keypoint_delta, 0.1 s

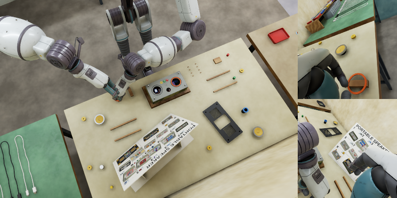R -224 913 362, 0 100 1, 86 0 -51, 119, tips 21 -14 152, 30 130 154, 6 130 155. L -165 1143 405, 1 100 0, 59 0 81, 0, tips 24 -43 133, 27 -74 136, 9 -54 92. Base. Camera 1185, -1 95 31, 100 1 0

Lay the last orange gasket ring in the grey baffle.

R500500500t500500500i500500500m500500500 L490507509502501501497501494t500500500i500500500m500500500 B500500500
